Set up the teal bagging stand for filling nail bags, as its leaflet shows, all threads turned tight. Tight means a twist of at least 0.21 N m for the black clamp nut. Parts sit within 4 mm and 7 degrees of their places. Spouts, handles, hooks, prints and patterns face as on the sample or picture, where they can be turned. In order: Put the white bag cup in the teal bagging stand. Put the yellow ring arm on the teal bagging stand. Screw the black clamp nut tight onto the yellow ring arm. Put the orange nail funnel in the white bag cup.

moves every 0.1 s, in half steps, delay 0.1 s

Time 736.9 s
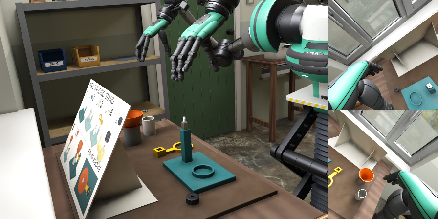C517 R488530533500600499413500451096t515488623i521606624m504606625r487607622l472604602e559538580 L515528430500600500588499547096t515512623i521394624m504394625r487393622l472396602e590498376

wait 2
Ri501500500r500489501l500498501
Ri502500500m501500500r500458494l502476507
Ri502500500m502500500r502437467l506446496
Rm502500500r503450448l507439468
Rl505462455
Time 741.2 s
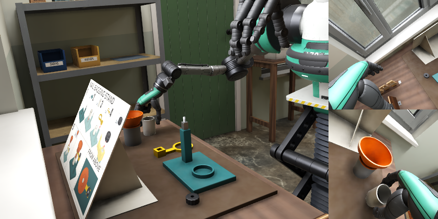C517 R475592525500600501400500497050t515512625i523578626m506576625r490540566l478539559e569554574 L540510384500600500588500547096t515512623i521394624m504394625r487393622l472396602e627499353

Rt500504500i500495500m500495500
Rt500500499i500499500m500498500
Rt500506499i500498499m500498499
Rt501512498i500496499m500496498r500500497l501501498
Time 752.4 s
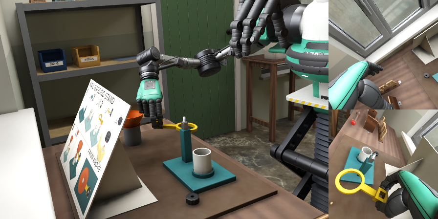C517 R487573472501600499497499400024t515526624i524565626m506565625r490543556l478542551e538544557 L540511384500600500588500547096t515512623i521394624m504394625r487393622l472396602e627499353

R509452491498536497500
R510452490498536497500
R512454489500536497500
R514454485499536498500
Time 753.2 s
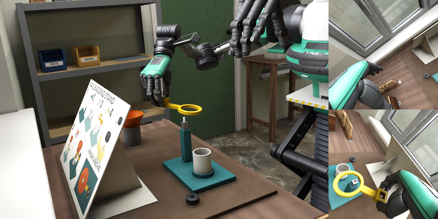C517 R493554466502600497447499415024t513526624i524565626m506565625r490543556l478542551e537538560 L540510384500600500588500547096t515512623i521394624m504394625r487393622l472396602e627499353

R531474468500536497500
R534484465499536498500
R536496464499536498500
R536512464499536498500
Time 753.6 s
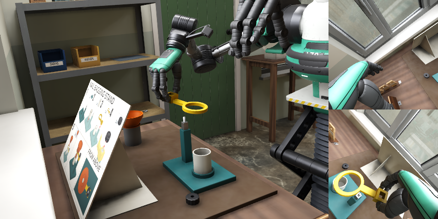C517 R500550459503600496427499432024t514526624i524565626m506565625r490543556l478542551e533539554 L540511384500600500588500547096t515512623i521394624m504394625r487393622l472396602e627499353

R534526468499536498500
R525534477499530498500t506528490
R517536486499524498500
R507524493499514498500
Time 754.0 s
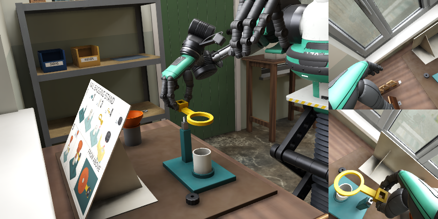C517 R506556453503600495413500451024t515526624i524565626m506565625r490543556l478542551e532544546 L540511384500600500588500547096t515512623i521394624m504394625r487393622l472396602e627499353

hold
hold
hold
R501498502496500498500
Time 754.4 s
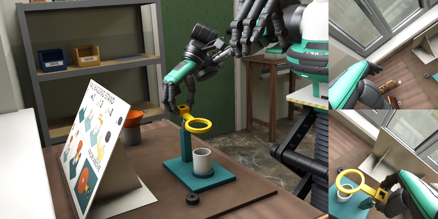C517 R506558453503600495411500455024t516526624i524565626m506565625r490543556l478542551e532545545 L540511384500600500588500547096t515512623i521394624m504394625r487393622l472396602e627499353

R504502505490498497500t502528491
R505506506486496495500
R503506508485496493500
R502506506488498497500
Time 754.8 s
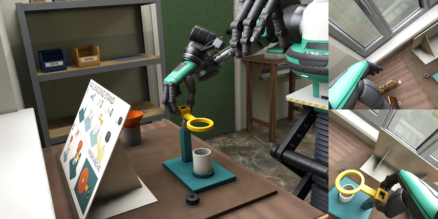C517 R507559453506599488411500453024t515526624i524565626m506565625r490543556l478542551e534546548 L540511384500600500588500547096t515512623i521394624m504394625r487393622l472396602e627499353

R502508503
R502508499497500500500
R500508500
R500508500
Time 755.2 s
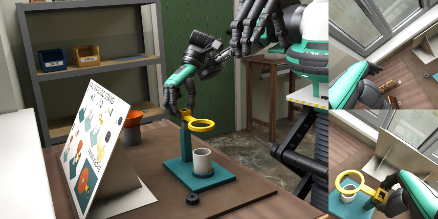C517 R507561454507598484412499453024t515526624i524565626m506565625r490543556l478542551e537546552 L540511384500600500588500547096t515512623i521394624m504394625r487393622l472396602e627499353

R500508500
R500508500
R501510502
R501510502
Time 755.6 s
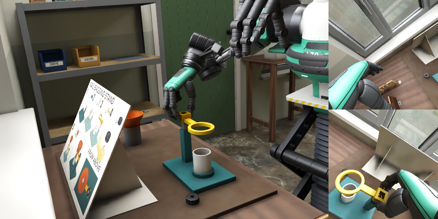C517 R507563454507598484412499453024t515526624i524565626m506565625r490543556l478542551e537547552 L540511384500600500588500547096t515512623i521394624m504394625r487393622l472396602e627499353

R500508500
R500508500
R500508500
R501508502
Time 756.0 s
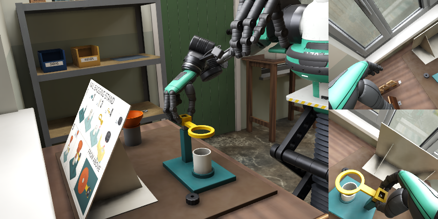C517 R507566454507598484412499453024t515526624i524565626m506565625r490543556l478542551e538547553 L540511384500600500588500547096t515512623i521394624m504394625r487393622l472396602e627499353

R501508502500498500500
R501510502
R500510500
R500508500500498500500
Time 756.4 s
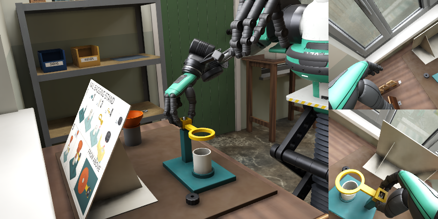C517 R507568454507599484412499452024t515526624i524565626m506565625r490543556l478542551e539548554 L540511384500600500588500547096t515512623i521394624m504394625r487393622l472396602e627499353

R500508500t502528490m500489496
R500506500
hold
hold
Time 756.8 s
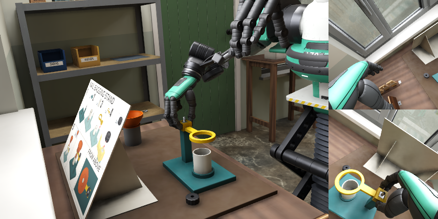C517 R507570454507599485413499452024t515526624i524565626m506565625r490543556l478542551e539548554 L540511384500600500588500547096t515512623i521394624m504394625r487393622l472396602e627499353

Rt502521494i499488496m500491497
R501498502t501507498i500496499m500497499
Rt500499500i500501500m500501500
R500494500t500499500i499501500
R502478499t500499500i499502500m500502500
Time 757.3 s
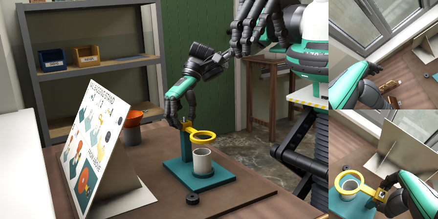C517 R507570454507599485412499452027t515524624i524566626m506566625r490543556l478542551e539548554 L540511384500600500588500547096t515512623i521394624m504394625r487393622l472396602e627499353

R506460491t500498500i500502500m500502500
R513454466t500495500i500506500m500505500r500499501l500499501e473498453
R517462438503500500500t500491500i500510500m500510500r500497503e466504421
R511472413506500501500t500488500i500514499m500514500r500498506l501498505
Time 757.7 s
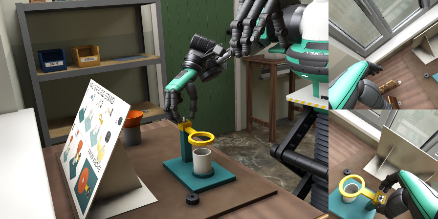C517 R508563451507598484413499452033t515522624i524570626m506569625r490542556l478542551e536548550 L540510384500600500588500547096t515512623i521394624m504394625r487393622l472396602e627499353

R504482399507502503500t500492500i500510499l501499503
R497500394508502504500r500500503l501499506
R492516397508502504500i500501500r500500502
R491538405508502504500r500500502l500499504
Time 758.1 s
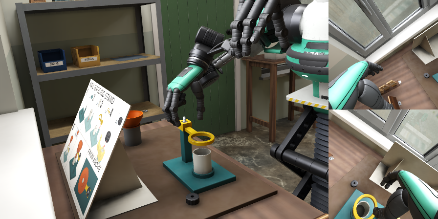C517 R509560431506599489412500452057t515511624i524583625m506583625r490540562l479540556e530549526 L540511384500600500588500547096t515512623i521394624m504394625r487393622l472396602e627499353

R491556415506502505500r500500502l500500502
R493576429506502505500r500500502
R494588443506502505500r500500502e516512457
R498594460505502504500
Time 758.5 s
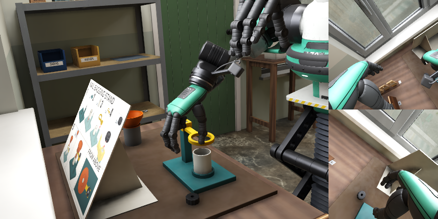C517 R508571413503600496411501454057t515511624i524583625m506583625r490540564l478539560e531550508 L540511384500600500588500547096t515512623i521394624m504394625r487393622l472396602e627499353

R500592473504502502500
R501576484504500502500
R501556494
R502528499
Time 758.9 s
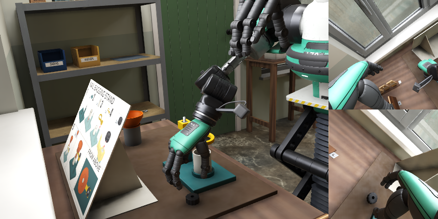C517 R507589406501600500411501454057t515511624i524583625m506583625r490540566l478539560e535553502 L540511384500600500588500547096t515512623i521394624m504394625r487393622l472396602e627499353

R500510500
hold
hold
R501510502t500503500i500497500m500497500
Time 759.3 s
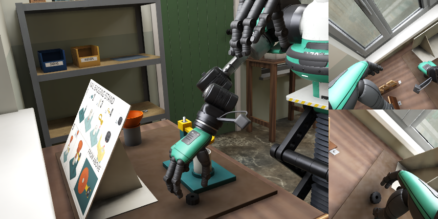C517 R507593405501600500411501454057t515511624i524583625m506583625r490540566l478539560e536554502 L540510384500600500588500547096t515512623i521394624m504394625r487393622l472396602e627499353

R501518502t500505500i500495500m500495500
R501524502i500495500m500495500
R500522500t500504500i500495500m500495500
R500520500t500504500i500495500m500495500
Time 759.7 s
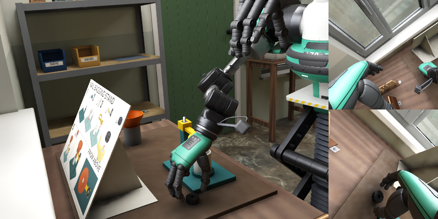C517 R507596405501600500411501454048t515515624i524578625m506578625r490540566l478539560e537555503 L540511384500600500588500547096t515512623i521394624m504394625r487393622l472396602e627499353

R501514502t500504500i500495500m500495500
Rt500504500i500495500m500495500
R500500500t500504500i500495500m500495500
Rt500504500i500495500m500495500
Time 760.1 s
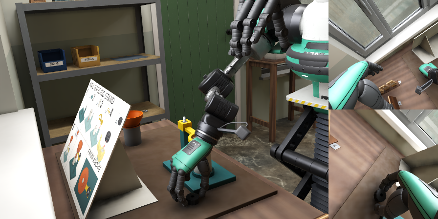C517 R508599406501600500411501454037t515519624i524572625m506572625r490540566l478539560e538556503 L540511384500600500588500547096t515512623i521394624m504394625r487393622l472396602e627499353

Rt500505500i500495500m500495500
Rt500505500i500495500m500495500
Rt500505500i500495500m500495500
Rt500499500i500500499m500495500
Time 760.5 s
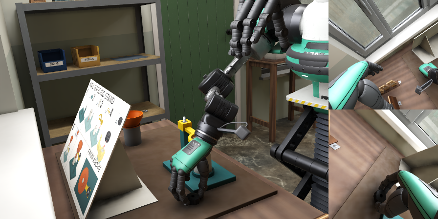C517 R507599405501600500411501454027t515524625i524567626m506566625r490540566l478539560e538556503 L540511384500600500588500547096t515512623i521394624m504394625r487393622l472396602e627499353

Rt500502500i500498500m500499500
Rt501508498i500496499m500498499l500500499
Rt501515497i499493499m500497498r500500497l501500497
Rt501513497m500496498
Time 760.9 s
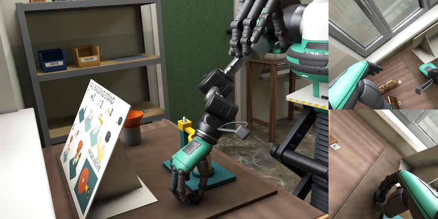C517 R507599405501600500411501454026t515524625i524566626m506564626r490540566l478539559e538556503 L540511384500600500588500547096t515512623i521394624m504394625r487393622l472396602e627499353

Rm500495498r500500497l501501497
R500496500i499493498r500500497l501500498
R500476500t501512497l500500498
R501452502i499492498r500500497l500500498e486482501
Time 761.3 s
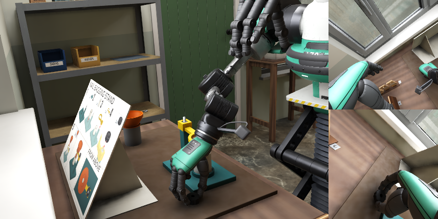C517 R507598405501600500411501454025t515525624i524566626m507564625r490540562l479540556e538556503 L540511384500600500588500547096t515512623i521394624m504394625r487393622l472396602e627499353

R500426507500494500500t501513497l500500498
R501410514500488500500m499494498r500501497l500501498
R499404530500482500500t502514497l500501498
R498408546500478500500t502515496i499491497m500493497r500501498l500501498
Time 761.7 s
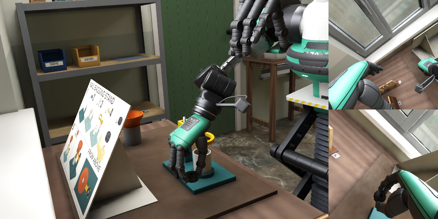C517 R508585407500600500413500451025t515525624i524566626m506564625r490540559l479540553e534552504 L540511384500600500588500547096t515512623i521394624m504394625r487393622l472396602e627499353

R500416562502476499500r500501498
R501424573502474499500l500501499e476474569
R500432582500474500500t502516496m499494498r499501499e480474581
R500442589500474500500
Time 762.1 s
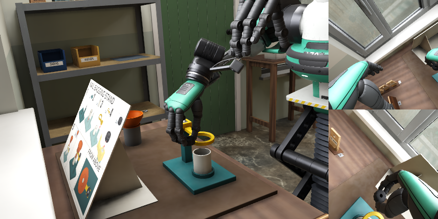C517 R507565421500600500425500434024t515525624i524565625m507563625r490541556l478541551e529547516 L540511384500600500588500547096t515512623i521394624m504394625r487393622l472396602e627499353

R502452595500474497500
R501462598500476497500m500494498r500502500
R500478596502478499500
R500494589502480499500
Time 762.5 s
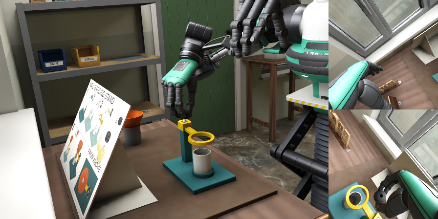C517 R507555441500600499437499422024t515525624i524565625m506564625r490543556l478542551e528543536 L540511384500600500588500547096t515512623i521394624m504394625r487393622l472396602e627499353

R500510564502486499500
R499522540502490499500
R500518517
hold
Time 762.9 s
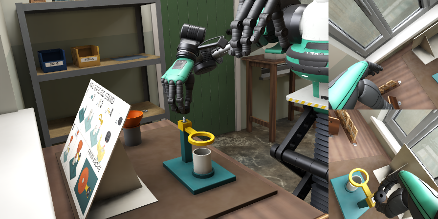C517 R507558453500600500445500416024t515525624i524565625m506564625r490543556l478542551e533540552 L540510384500600500588500547096t515512623i521394624m504394625r487393622l472396602e627499353

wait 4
R500500500
hold
hold
R500502500
R500504500
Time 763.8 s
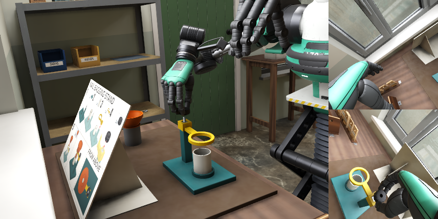C517 R507558453500600500445500416024t515525624i524565625m506564625r490543556l478542551e533540552 L540511384500600500588500547096t515512623i521394624m504394625r487393622l472396602e627499353

R500506500
R500506500
R500506500
R500508500
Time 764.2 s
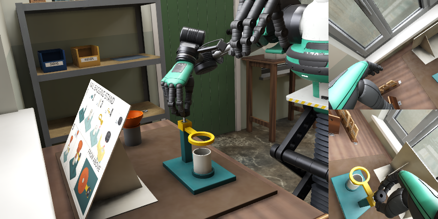C517 R507560453500600500445500416024t515525624i524565625m506564625r490543556l478542551e533540553 L540511384500600500588500547096t515512623i521394624m504394625r487393622l472396602e627499353

R500510500
R500510500
R500510500
R500510500
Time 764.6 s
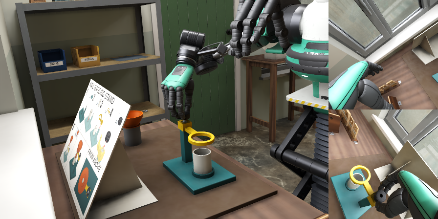C517 R507562453500600500445500416024t515525624i524565625m506564625r490543556l478542551e534541553 L540511384500600500588500547096t515512623i521394624m504394625r487393622l472396602e627499353

R501508502
hold
hold
R500500500t501508499i499495499m500497499
R501500494t500499500i500499500m500499500
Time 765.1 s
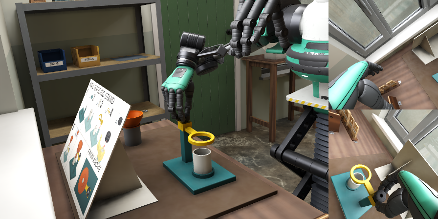C517 R507563453500600500445500416024t515525624i524565625m506564625r490543556l478542551e534541553 L540511384500600500588500547096t515512623i521394624m504394625r487393622l472396602e627499353

R508500477i500501500m500501500
R512500459t500499500i500502500m500502500
R500500448t502501500i500504500m500503500
R477500450t501503499i500504500m500504500
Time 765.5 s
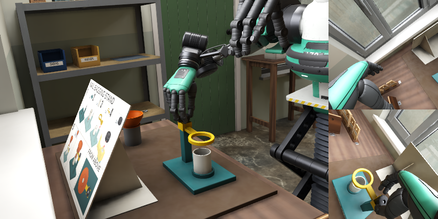C517 R509563448500600500446501416034t515517625i524566625m506565625r490543556l478542551e533543549 L541510385500600500588500547096t515512623i521394624m504394625r487393622l472396602e627499353

R456500470t499499499i500509500m500511500r500498503l501498502
R447502494t497495499i500511500m500513500r500499503l501498503
R452500519t495491499r500498506l500498506
R469500539t493489500
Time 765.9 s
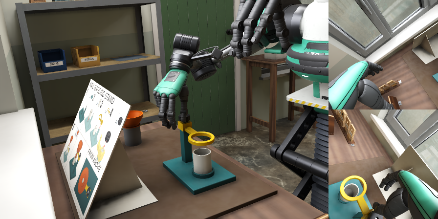C517 R501563442500600501445501416042t520520624i524577625m506577625r490542559l479540554e530544541 L541511383500600500588500547096t515512623i521394624m504394625r487393622l472396602e627499353

R497502547t493487500i499501500
R522502544t497487500r500500502l501500502
R539498524r500500502
R544498503t502500500r500500502l501500502
